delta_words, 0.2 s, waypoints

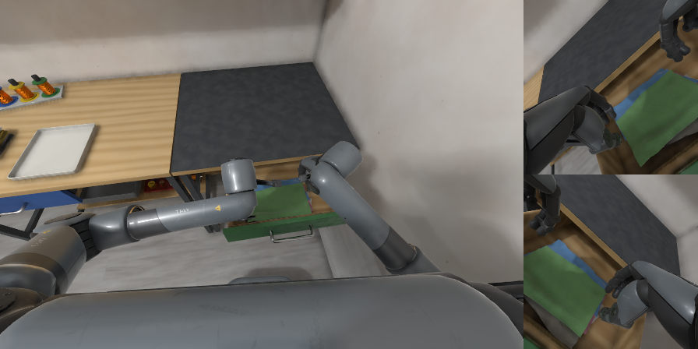R 154 580 340, 5 98 -17, -24 18 96, 28, tips 16 25 124, 26 69 125, 6 69 125, -13 40 67. L -38 580 308, 2 99 -17, 7 -17 -98, 27, tips 17 -25 124, 26 -69 125, 6 -68 125, -13 -40 67. Base. Head -3 57. Camera 1389, 0 84 54, 100 0 0

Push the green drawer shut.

R up 4 away 2 tipaway 0 open 1t500499500i500501500m500501500r500499500 L right 5 up 2 near 8 tipaway 1 close 1t500499500i500500500m500501500r500499500 B500500500
